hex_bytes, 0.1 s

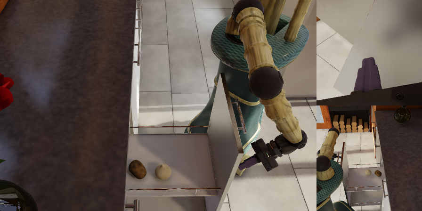R 331 1007 582, -82 53 -22, -54 -57 62, 0. Camera 1218, 1 75 66, 100 -1 0

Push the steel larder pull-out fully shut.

806828841800800800FA0
